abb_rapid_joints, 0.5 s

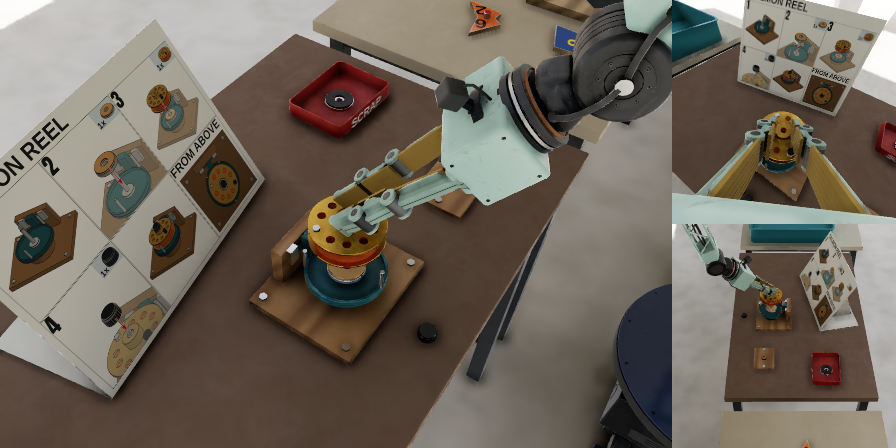R joints 41 40 122 -147 29 -14, 620 -636 177, 32 -63 -70, -89 -45 0, 27. Torso joints 154. Camera 1066 -364 760, -54 -36 -76, -56 83 1
MoveAbsJ [41.1,40.3,121.9,-146.7,29.3,-13.9], vmax, fine, tool0;
g_MoveTo 26.9;
Set_torso [154.2];

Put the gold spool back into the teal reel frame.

MoveAbsJ [41.1,41.3,122.0,-147.8,30.3,-12.7], vmax, fine, tool0;
g_MoveTo 0.6;
